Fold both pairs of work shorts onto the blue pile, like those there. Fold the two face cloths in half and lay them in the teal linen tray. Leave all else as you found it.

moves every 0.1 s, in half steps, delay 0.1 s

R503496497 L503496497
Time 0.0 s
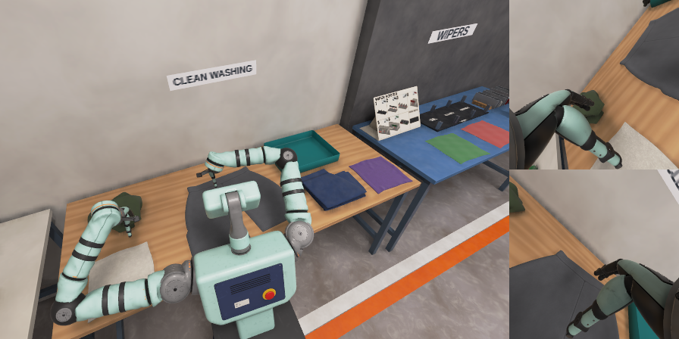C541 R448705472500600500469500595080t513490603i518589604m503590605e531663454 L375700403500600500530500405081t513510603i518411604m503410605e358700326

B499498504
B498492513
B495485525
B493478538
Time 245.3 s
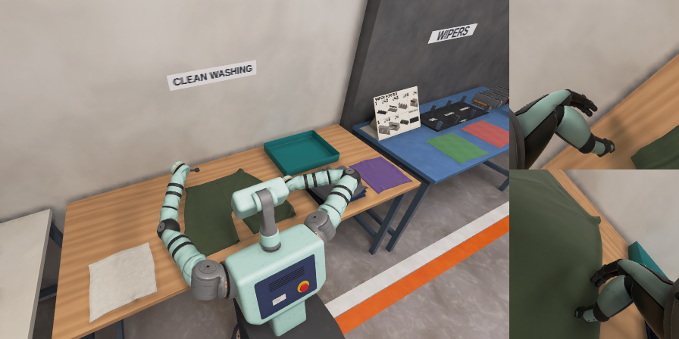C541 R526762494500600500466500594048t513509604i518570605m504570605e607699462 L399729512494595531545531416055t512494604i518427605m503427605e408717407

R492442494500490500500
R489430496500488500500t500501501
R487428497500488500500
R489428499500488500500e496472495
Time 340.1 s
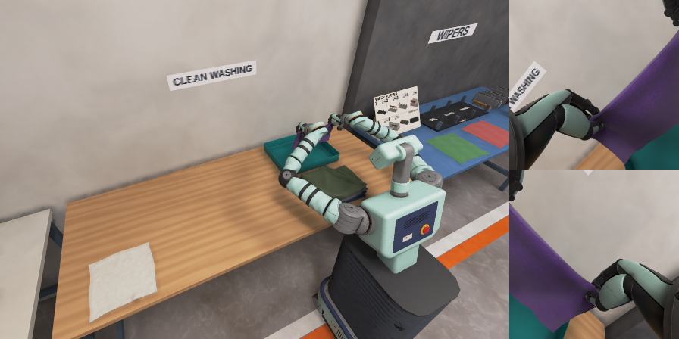C541 R609697574483591539463458583001t512536602i514550605m503548604e692701533 L562697553483590539536543417000t515463602i520452605m503453604e536699463

R501520494496500498500 L501520494496500498500
R501546492492500496500 L502544493492500496500
R501554492492500496500 L502554493491500495500
R502554493492500496500 L501554492491500495500
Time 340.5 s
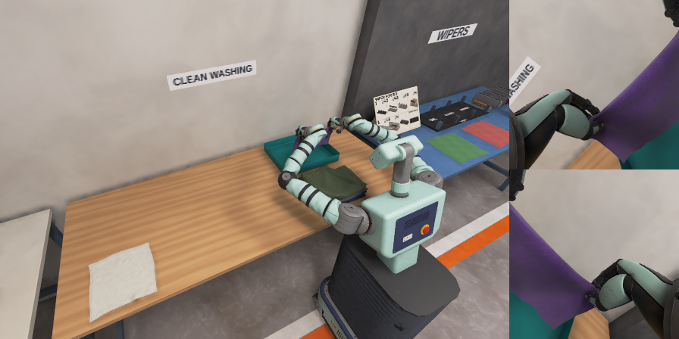C541 R609704573484592535462461584001t512536602i514550605m503548604e692703533 L562704553484592535537539416000t515463602i520452605m503453604e535702463

R502552493489500496500 L501552492490500498500
R501552492489500496500 L501552492490500498500
R501554492491502495500 L501552492491500495500
R502552493492502496500 L501552492491500495500
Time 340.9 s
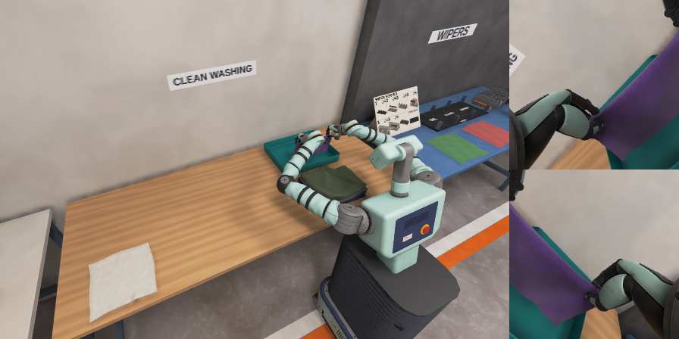C541 R609717572487595528461469587001t512536602i514550605m503548604e693709533 L562717551487595529538531413000t515463602i520452605m503453604e534707462

R504542492492500496500 L502544490491500495500
R505534488492500496500 L505534491492500496500
R505530488492500496500 L505530488492500496500
R505530488492500496500 L505528488492500496500
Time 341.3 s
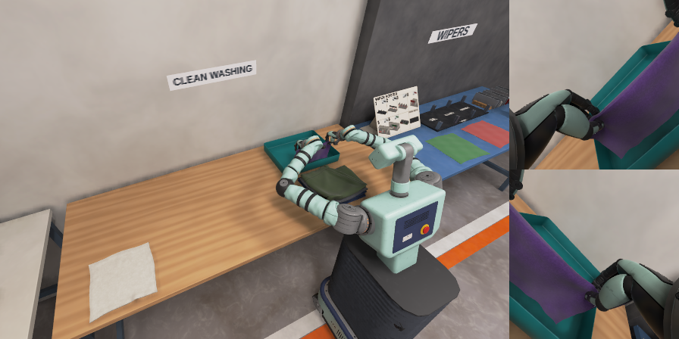C541 R609727570490597522461476589001t512536602i514550605m503548604e694714533 L562727549491597522539524411000t515463602i520452605m503453604e533712461

R505530488491500495500 L504530489490500498500
R504530492492500496500 L504530492490500498500
R500528503493500498500 L500526503492500496500
R495524512493500498500 L495524512495500497500
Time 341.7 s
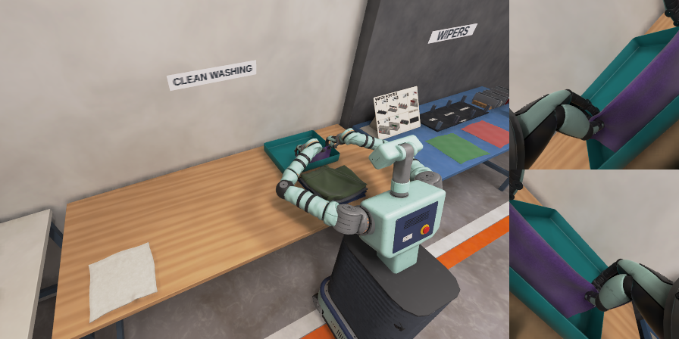C541 R610734568493598516460482590001t512536602i514550605m503548604e694717533 L563734548493599515539517410000t515463602i520452605m503454604e533714460

R491522518493500498500 L491524518496500498500
R492522519495500497500 L491524520496500498500
R492524519496500498500 L492522519495500497500
R492522519496500498500 L491522518495498497500
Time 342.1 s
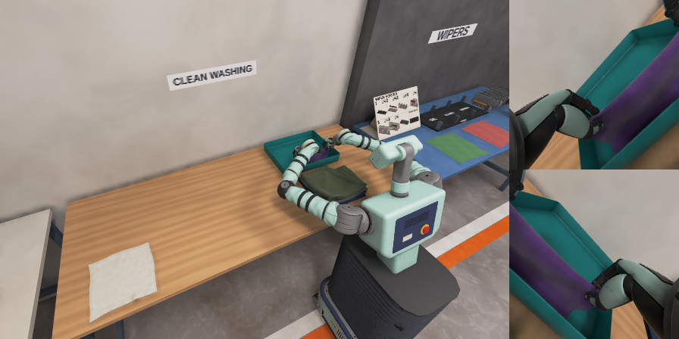C541 R608740573496599511460488591001t512536602i514550605m503548604e691719532 L561741552495599511540512409000t515463602i520452605m503454604e536717462

R491522520496500498500 L491522520496500498500
R489522525497500500500 L489522525497500500500
R490522526497500500500 L489522525497500500500
R490522526496500498500 L488522526497500500500
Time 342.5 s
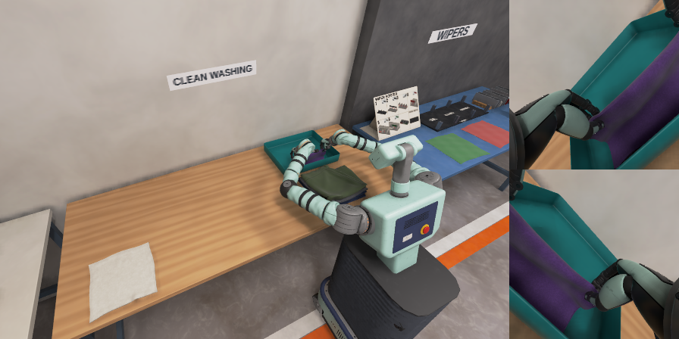C541 R605747579497600507460492591001t512536603i514550605m503548604e686721532 L558747558497600507540508409000t515463602i520452605m503454604e540719466

R490520526 L490520526496500498500
R490520526499500498500 L489520525
R491518523496500498500 L489516525499500498500
R489514522496500498500 L491514523496500498500
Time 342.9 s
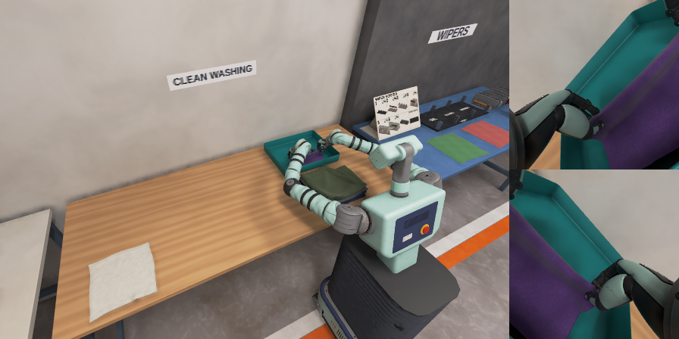C541 R603753585499600504460496591001t512536603i514549605m503548604e680721530 L556752564498600504540504408000t515463602i520452605m503454604e545720470

R491512520497500500500 L491512520
R491512520497500500500 L491512520497500500500
R492510522499500498500 L491512520497500500500
R492510519499500498500 L491510518499500498500
